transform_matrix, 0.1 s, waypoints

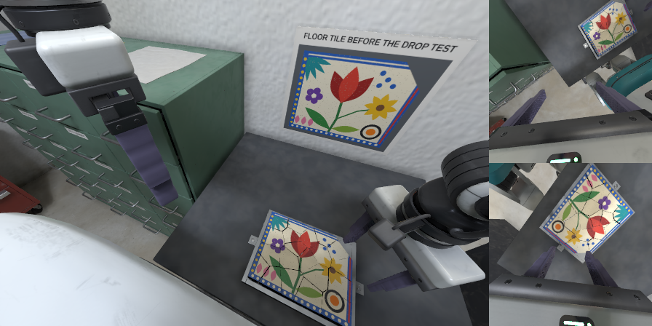R 337 -138 109, 1 0 -100, 84 55 1, 75. L 250 240 308, 0 0 -100, -44 -90 0, 128. Base. Camera 143 33 500, 63 29 -72, 41 -91 0
right matrix: -0.549 0.836 0.009 0.337 0.836 0.549 0.001 -0.138 -0.004 0.008 -1.000 0.109; gripper: 0.075
left matrix: 0.897 -0.442 -0.002 0.250 -0.442 -0.897 0.001 0.240 -0.003 0.000 -1.000 0.308; gripper: 0.128
base: 0.000 0.000 0.000

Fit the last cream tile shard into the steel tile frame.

right matrix: -0.549 0.836 0.000 0.337 0.836 0.549 -0.001 -0.138 -0.001 -0.001 -1.000 0.126
left matrix: 0.899 -0.437 -0.001 0.251 -0.437 -0.899 0.001 0.239 -0.001 0.000 -1.000 0.308
